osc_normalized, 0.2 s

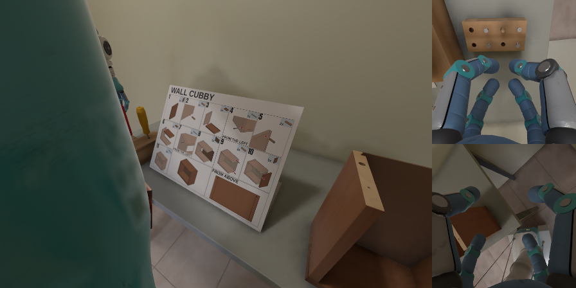R 467 -265 337, 52 24 -82, -74 -35 -58, 70, tips 0 -42 123, 42 0 124, 0 42 123, -42 0 123. L 119 788 159, 1 1 -100, -89 45 0, 21, tips 0 17 123, 17 0 123, 0 -17 123, -17 0 123. Base. Head 57 32. Camera 124 76 374, 46 71 -53, 84 -54 0

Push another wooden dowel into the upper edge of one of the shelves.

[0.000, 0.000, 0.000, 0.000, 0.000, 0.000, -0.12, 0.000, 0.000, 0.000, 0.000, 0.000, 0.000, 0.000, 0.000, 0.000, 0.000, 0.000, 0.000, -0.051, 0.000, -0.210, 0.002, 0.010, 0.015, 0.67, 0.000, 0.000, 0.000, 0.000, 0.000, 0.000, 0.000, 0.000, 0.000, 0.000, 0.000, 0.000, 0.000, 0.000, 0.000, 0.000, 0.000]
